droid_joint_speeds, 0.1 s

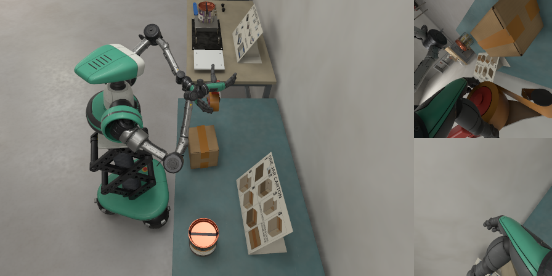R joints 65 39 -32 121 26 -55 150, 577 -70 1303, 50 82 27, 86 -44 -26, 96, tips 15 -13 123, 21 105 124, 4 106 126, -13 106 122, -28 102 103. L joints 128 37 -117 121 16 -21 -9, 531 -65 1102, 95 -31 -7, 31 86 40, 96, tips 17 7 124, 21 -113 119, 4 -111 123, -13 -105 121, -28 -105 102. Torso joints 237. Base. Camera 194 -1206 2209, 17 62 -77, 97 -22 4

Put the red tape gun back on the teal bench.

[0.00, 0.00, 0.00, 0.00, 0.00, 0.00, 0.00, 0.00, 0.000, 0.000, 0.000, 0.000, 0.000, 0.000, 0.000, 0.000, 0.000, 0.000, 0.000, 0.000, 0.000, 0.000, 0.000, 0.00, 0.00, 0.00, 0.00, 0.00, 0.00, 0.00, 0.07, 0.000, 0.000, 0.000, 0.000, 0.000, 0.000, 0.000, 0.000, 0.000, 0.000, 0.000, 0.000, 0.000, 0.000, 0.000, 0.000, 0.000, 0.000, 0.00]
